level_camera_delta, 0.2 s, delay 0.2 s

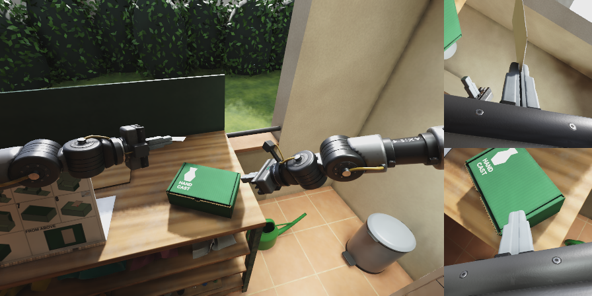R 77 472 424, -63 64 44, 57 -1 82, 0. L -165 347 465, 72 25 65, 1 -94 34, 0. Base. Head 3 39. Camera 1511, 0 63 78, 100 0 0

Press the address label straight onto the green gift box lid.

R484512517500510500501 L573571497498518499499 B500500500 E500500
